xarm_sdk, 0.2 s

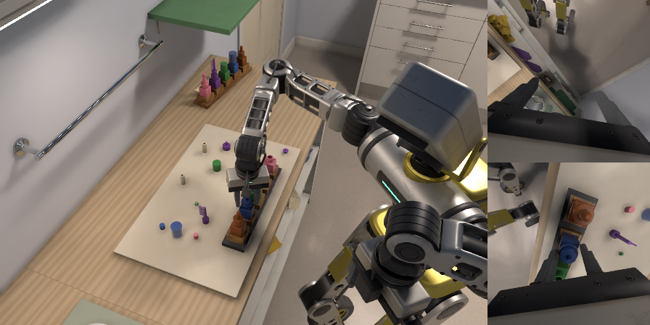R 345 -273 909, 0 -1 -100, 98 -19 0, 43. L 329 234 1204, 0 0 -100, 0 100 0, 110. Base. Camera 640 445 1837, -26 -66 -70, -94 35 1
right.set_servo_cartesian([345.2, -273.1, 909.2, 180.0, 0.5, 79.1])
right.set_gripper_position(333)
left.set_servo_cartesian([329.2, 233.7, 1203.7, -180.0, 0.0, 180.0])
left.set_gripper_position(850)
base.move(0.0, 0.0, 0.0)

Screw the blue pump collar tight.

right.set_servo_cartesian([345.3, -273.1, 909.2, 180.4, 0.3, 108.1])
left.set_servo_cartesian([329.1, 233.7, 1203.7, -180.0, 0.0, 180.0])
base.move(0.1, 0.0, 0.0)
